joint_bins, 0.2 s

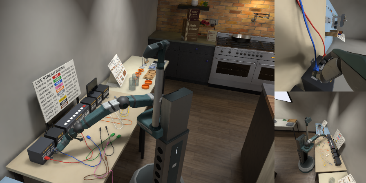R joints -76 73 45 8 -67, 281 811 905, 66 37 -65, -56 82 -10, 6, tips 21 32 124, 19 61 125, 7 45 63. Torso joints 647. Base. Camera -992 1138 2043, 67 -56 -48, -63 -78 3

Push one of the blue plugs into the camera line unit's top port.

128 124 142 107 139 0 128 128 128 128 128 128 128 128 128 128 128 128 128
